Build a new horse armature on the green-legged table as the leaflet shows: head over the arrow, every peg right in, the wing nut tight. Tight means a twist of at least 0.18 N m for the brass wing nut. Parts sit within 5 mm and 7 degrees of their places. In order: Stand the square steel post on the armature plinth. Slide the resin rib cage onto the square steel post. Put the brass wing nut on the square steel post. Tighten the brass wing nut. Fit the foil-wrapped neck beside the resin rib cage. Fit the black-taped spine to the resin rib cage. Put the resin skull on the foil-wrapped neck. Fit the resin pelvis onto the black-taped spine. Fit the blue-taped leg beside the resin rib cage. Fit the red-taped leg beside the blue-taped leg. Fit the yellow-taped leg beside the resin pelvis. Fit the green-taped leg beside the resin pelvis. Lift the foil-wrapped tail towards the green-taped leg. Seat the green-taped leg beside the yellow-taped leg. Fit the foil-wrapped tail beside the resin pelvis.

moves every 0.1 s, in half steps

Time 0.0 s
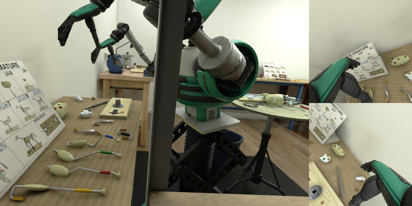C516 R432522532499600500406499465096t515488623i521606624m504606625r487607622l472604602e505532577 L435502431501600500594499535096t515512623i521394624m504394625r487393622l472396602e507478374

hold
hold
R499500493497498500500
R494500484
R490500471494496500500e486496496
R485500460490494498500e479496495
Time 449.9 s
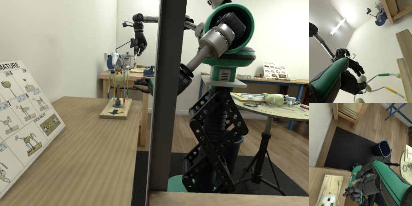C516 R471508581485583446536555575004t515536624i525555625m506556625r490543556l478542551e546452623 L478556546401489503491552415022t515471625i524435626m507435626r490460566l478461559e525531451

R487494504496500501500e498486491 L496488501503502497500t500501500i500499500m499499500
R476484503491502502500t504516495 L495472497507502496500
R459466499486502505500 L491444492514504495500e486478464
R445456496480502507500 L491424490520504493500e485472457
R433452485475502509500 L488402487526506490500e484468450
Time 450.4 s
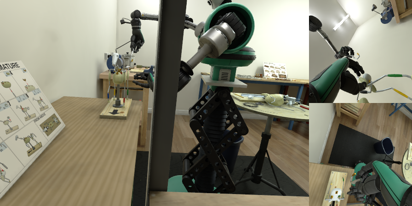C516 R464501580482577439535563569004t516537624i525556625m506555625r490543556l478542551e543451620 L477546545400492505491560420024t514472625i524434626m506434626r490460566l478461559e523527446

R426462475474504510500 L488394484530506489500e486468448
R423476456472504511500 L487390482533506489500e487468450
R424488442472504511500 L485388481532506490500e490468453
R430498428471504513500 L485388481532506490500e493468456
R439504423470506511500 L487390482530506489500
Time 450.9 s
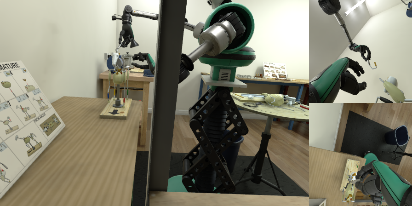C516 R448494569476561425531579553004t516537624i525556625m506555625r490543556l478542551e533454610 L474521540400500509494578437024t514472625i524434626m506434626r490460566l478461559e519520437

R453504424470506511500 L487402485532508488500
R466502432472504511500 L487422488533508489500
R477502448478504509500 L485448492535508488500
R485502465484502506500t502515494i496489496 L483472493535506488500
R492502485 L483490496535506488500e505502490
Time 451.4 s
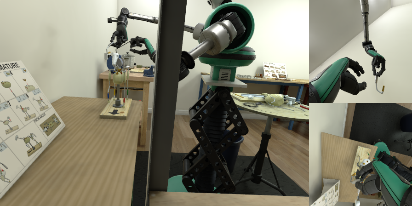C516 R439493551469541414526591533004t516537624i525556625m506555625r490543556l478542551e529459606 L470500536402508517501593463024t514472625i524434626m506434626r490460566l478461559e518517435

L482498498536508486500
L482500498537508488500
R497502503 L482502498536508486500
L479504497536508486500
L476504497538508485500
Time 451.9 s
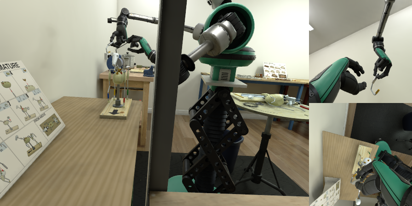C516 R438493550468538413525592532004t516537624i524557626m506555625r490543556l478542551e529459606 L466499535405513528512599497024t514472625i524434626m506434626r490460566l478461559e519520437

Rt501515495m499495498 L468504497538508485500
L460506498536508486500e504502496
L455508497536508486500e502500496
L452506497536506486500e503500497
L449508497536508486500e504504499
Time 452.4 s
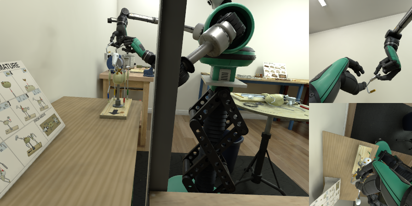C516 R438493550468538413525592532004t516537624i524557626m505555625r490543556l478542551e529459606 L458500534408513538524594525024t514472625i524434626m506434626r490460566l478461559e519522440

L451508496536508486500e504504499
Rt500515495 L455510497533508486500e503504497
L459506499529506487500
L467506500522504491500
L479504500514502495500
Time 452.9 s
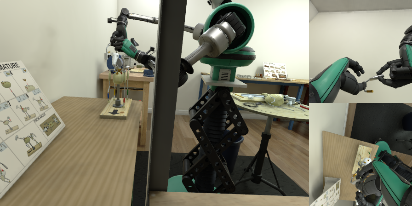C516 R438493550468538413525592532004t515537624i524556626m505555625r490543556l478542551e529459606 L446501533412511547536579550024t514472625i524434626m506434626r490460566l478461559e519523444

L490504501507502496500
hold
hold
hold
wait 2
L488504508496500496500
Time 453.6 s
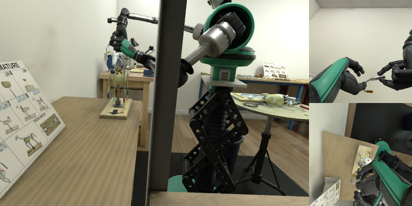C516 R438493550468538413525592532004t515537624i524556626m505555625r490543556l478542551e529459606 L445502533413511548538577552024t514472625i524434626m506434626r490460566l478461559e519523444

L481504512495500491500t501496500i500503500m500504500
L469502517494500484500t501494499m500503499
L464504519494502481500t500497500
L465506518495502486500m500501500
L471508515496500493500
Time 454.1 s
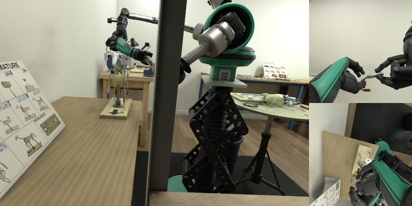C516 R438493550468538413525592532004t515537624i524556626m505555625r490543556l478542551e529459606 L439502536415522548547574548017t515469625i524437626m506437625r490460566l478461559e517521447

L478508512
L485506511
Rt500515494m501496498
hold
hold
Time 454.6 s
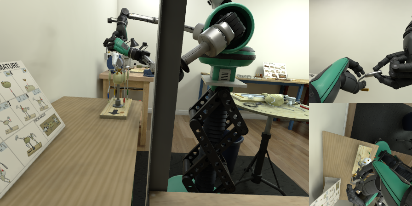C516 R438493550468538413525592532004t515537624i524556626m506556625r490543556l478542551e529459606 L436503538415524548547574547017t515469625i524437626m506438626r490460566l478461559e516521449

Lt500496500i500503500m500504500
Lt500494500i500506500m500506500
Lt500494500
Lt500494500i500506500m500506500
Lt500494500i499501500m500506500
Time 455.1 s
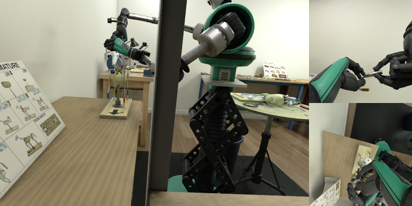C516 R438493550468539413525592532004t514537624i524556626m507556625r490543556l478542551e529459606 L436503537415524548547574548006t515463625i524442626m506443626r490460566l478461559e516521449

Lt500497499m500504499
Lt501494498i499504499
Lt501490496i499506498m500504497r500500497l501500498
Lt501493498i500504499m500503498
Lt501492497m500504497l501500497
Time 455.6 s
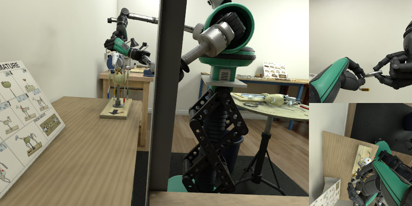C516 R438493550468539413525592532004t514537624i524556626m507556625r490543556l478542551e529459606 L436503537415524548547574547002t515461625i523444626m506444626r490460564l479461558e516521449

Lt501491497i499504499m500505497r500500497
Li499504498l500500498
Lr500500497l500500498
Lr500500497l500500498
Ll500499498
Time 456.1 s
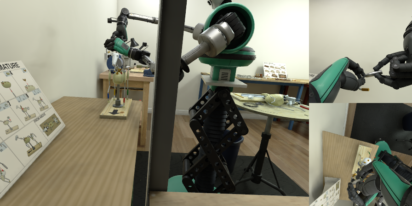C516 R438493550468539413525592532004t514537624i524556625m507556625r490543556l478542551e529459606 L436503537415524548547574548002t515461624i523444625m507444625r490460560l479460555e516521449

Lr500499497l500499498
hold
Ll500499498
Lr499499499
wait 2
Lt500496499i500502500m499503499
Lt501500500i500501500m500501500r501500500
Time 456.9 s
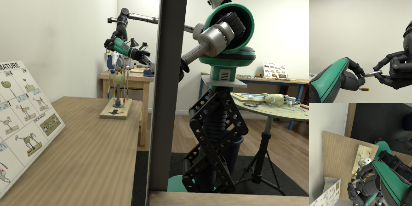C516 R438493550468539413525592532004t514537624i524556625m507556625r490543556l478542551e529459606 L436503538415524548547574548003t515461625i524444626m506444626r490458557l478459551e516521449

Lt500501500i500499500m500499500
Lt500502500i500498500m500498500
Lt500502500i500497500m500497500
Lt500503500i500497500m500497500
Lt500503500i500496500m500497500
hold
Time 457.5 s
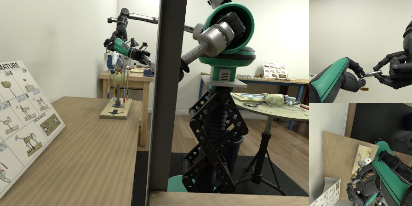C516 R438493550468538413525592532004t514537624i524556625m507556625r490543556l478542551e529459606 L436503538415524548547574547010t515465625i524440625m507440626r491458557l478459551e516521449

Rt501515495i498489496m499494497 Li500499500r499501502l500501501
Lt500501500i500501500l501503503
Li500501500r499501506l500502505
Lr500501504l500500504
Ll500500503
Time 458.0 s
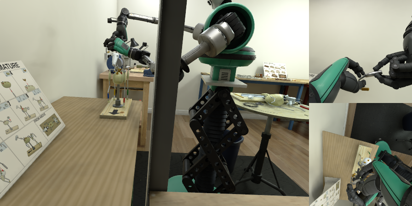C516 R438493550468538413525592532004t514537624i524555625m506556625r490543556l478542551e529459606 L436503538415524548547574547013t515467625i524440625m507439626r490460562l478461556e516521449

Lr500500502
Lr500500502l500500502
Lr500500502l500500502
Lt500494500i500505500m500506500r500500503l501500502
hold
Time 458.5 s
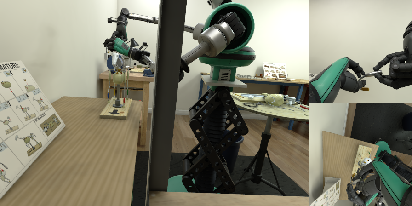C516 R438493550468538413525592532004t514537624i524555625m506556625r490543556l478542551e529459606 L436503538415524548547574548008t515465625i524442626m507442626r490460565l479461559e516521449

Lt500494500i500506500m500506500
Lt500494499i500501499m500507499
Lt500495498i499503499m499503498
Lt501491496i499504498m499504497r500499498l500500498
Lt501490496i499505498m499504497r500500497
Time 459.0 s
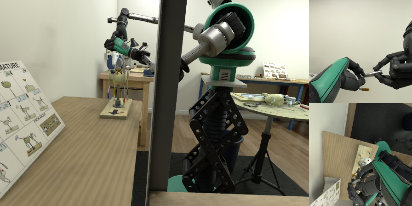C516 R438493550468538413525592532004t514537624i524555625m506556625r490543556l478542551e529459606 L436503538415524548547574547002t515461624i523444625m506445625r490460565l479461558e516521449

Ll501500497
Lr500500497
Lr500500497l501499497
hold
Rt503515495m500495498 Lr500500497l500500498
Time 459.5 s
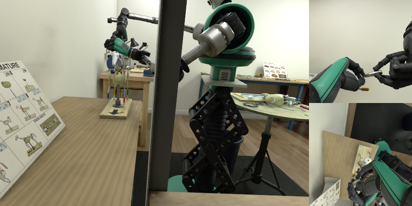C516 R438493550468538413525592532004t514537624i524555625m506556625r490543556l478542551e529459606 L436503538415524548547574548002t515461624i523445625m506445625r490460561l479460555e516521449

Lr500500497l500500498
hold
hold
Lt500496499i500502500m500502499
Lt500501500i500501500m500501500r500500501l500500501
Li500499500m500499500
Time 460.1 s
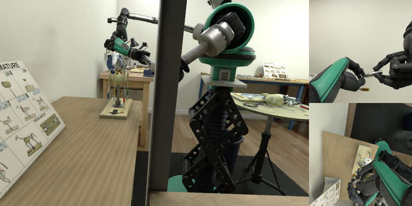C516 R438493550468538413525592532004t514537624i524556626m506556625r490543556l478542551e529459606 L436503538415524548547574548003t515463624i524444625m506444626r491460559l479460553e516521449

Lt500501500i500498500m500498500
Lt500502500i500497500m500497500
Lt500503500i500497500m500497500
Li500497500
hold
Li500499500m500498500r500500501l500500501
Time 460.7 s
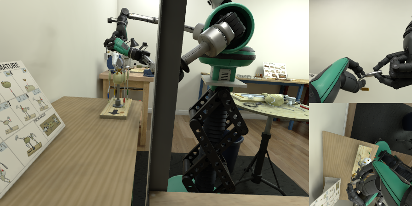C516 R438493550468538413525592532004t514537624i524556626m506556625r490543556l478542551e529459606 L436503538415524548547574547011t515466624i524440625m506441626r491460560l479460554e516521449

Lt500501500r500500502l501501502
Ll501502503
Lr500500502
Lr500500502l500500502
Lr500500502l500500502
Lr500500502
L499502501
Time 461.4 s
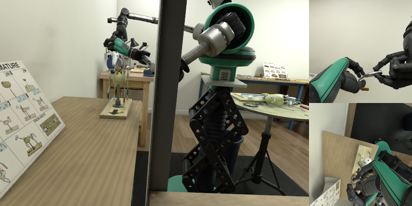C516 R438493550468538413525592532004t514537624i524556626m506556625r490543556l478542551e529459606 L436503538415524548547574547012t515466624i524440625m506439626r491461564l479462558e516521449

Lt500495500i500504500m500506499r499499502l500499502
Ri497489495
Li500504500
Lt500496500i500505500m500505500r500500501
Lt500501500i500505500m500499500
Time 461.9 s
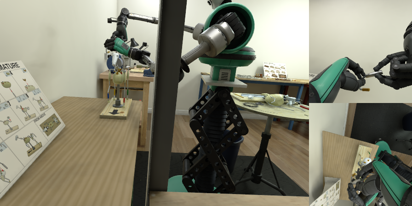C516 R438493550468538413525592532004t514537624i524556625m506556625r490543556l478542551e529459606 L436503537415524548547574548004t515463625i524444626m507445626r490460566l479461560e516521449

Li500506500m500499500
Lt500495498i499502499m500502499l500500499
Lt501488496i499503498m500505498r500500498l500500498
Lt501489497i499502498r500500497l501500497
Lt501493498m499503499
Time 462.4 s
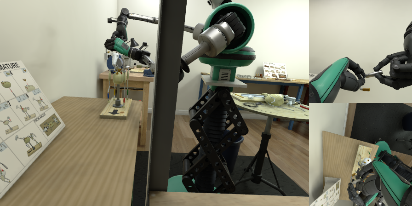C516 R438493550468538413525592532004t514537624i524556625m506556625r490543556l478542551e529459606 L436503537415524548547574548001t515461624i524445626m507445625r490460564l479461558e516521449

Lt501493498i499504498r500500497l501499497
Lt501491497i499505498m499504498r500500497
Ll500500498
Lr500500497l500500498
Ll500500498
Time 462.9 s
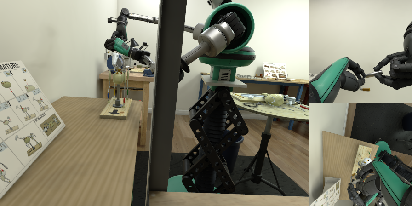C516 R438493550468538413525592532004t514537624i524556625m506556625r490543556l478542551e529459606 L436503537415524548547574548001t515461624i524445625m506446625r490460560l479460554e516521449

hold
Lr500499497l500499498
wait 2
Lt500496499i499502499m500502499r500500501
Lt499500500i500501500m500501500l500501501
Lt500501500i500499500m500499500
Lt500501500i500498500m500498500
